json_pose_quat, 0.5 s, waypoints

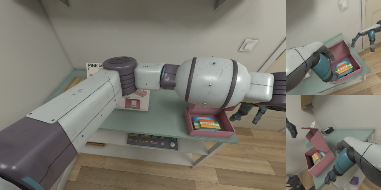R 638 -544 894, -50 65 -57, 80 61 0, 111, tips 21 -8 154, 30 124 155, 5 123 155. L 523 -342 1047, -4 -6 -100, -100 -5 4, 53, tips 21 -21 153, 30 -94 155, 6 -94 154. Base. Head 6 47. Camera 173 8 1483, 68 7 -73, 10 -99 0
{"right": {"position": [0.638, -0.544, 0.894], "rotation": [0.414, -0.393, -0.794, -0.207], "gripper": 0.111, "thumb": [0.021, -0.008, 0.154], "index": [0.030, 0.124, 0.155], "middle": [0.005, 0.123, 0.155]}, "left": {"position": [0.523, -0.342, 1.047], "rotation": [0.033, 0.724, -0.689, 0.007], "gripper": 0.053, "thumb": [0.021, -0.021, 0.153], "index": [0.030, -0.094, 0.155], "middle": [0.006, -0.094, 0.154]}, "base": [0.000, 0.000, 0.000], "head": [0.101, 0.819]}

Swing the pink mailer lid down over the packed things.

{"right": {"position": [0.651, -0.464, 0.858], "rotation": [0.412, -0.394, -0.796, -0.205]}, "left": {"position": [0.605, -0.356, 1.124], "rotation": [0.034, 0.722, -0.691, -0.026], "gripper": 0.050, "thumb": [0.021, -0.023, 0.153], "index": [0.030, -0.093, 0.155], "middle": [0.006, -0.093, 0.154]}}
